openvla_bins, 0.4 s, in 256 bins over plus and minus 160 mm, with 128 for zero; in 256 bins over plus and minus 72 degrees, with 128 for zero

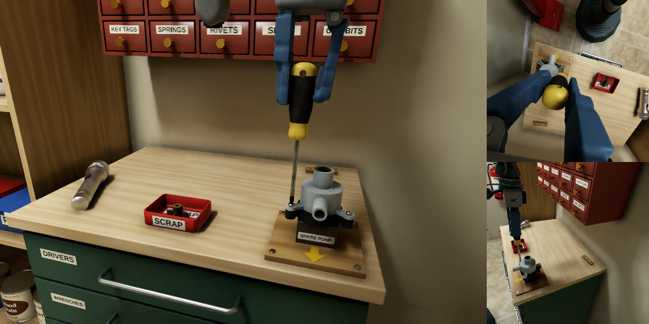R 62 -89 400, -4 96 27, -96 -11 25, 31. Camera 284, 3 -94 -34

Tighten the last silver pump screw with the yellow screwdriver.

130 126 133 127 161 140 0
